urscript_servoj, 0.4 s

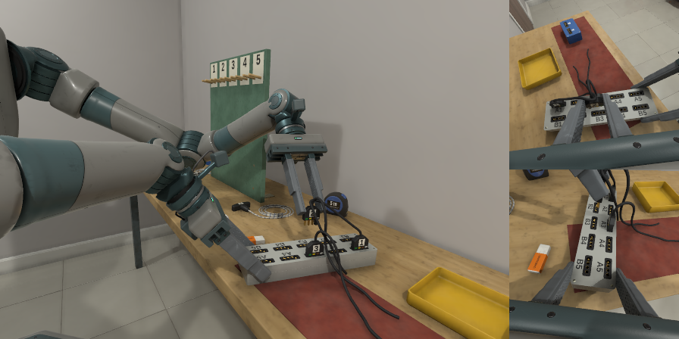R joints 77 15 -98 101 -145 65 -107, 681 88 28, 59 30 -75, 46 -89 1, 75. L joints 55 25 -30 79 69 -85 147, 779 155 121, 30 -58 -76, -89 -46 0, 34. Torso joints 604. Camera 761 -369 321, -18 95 -24, 98 19 3
servoj([1.3462, 0.2681, -1.7074, 1.7692, -2.5300, 1.1266, -1.8727]) # right
rq_move(106) # right
servoj([0.9623, 0.4441, -0.5176, 1.3857, 1.2045, -1.4892, 2.5643]) # left
rq_move(188) # left
set_torso([0.604])

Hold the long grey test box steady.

servoj([1.3467, 0.2594, -1.7056, 1.7506, -2.5253, 1.1253, -1.8739]) # right
rq_move(126) # right
servoj([0.9657, 0.4437, -0.5156, 1.3891, 1.2076, -1.4912, 2.5626]) # left
rq_move(255) # left
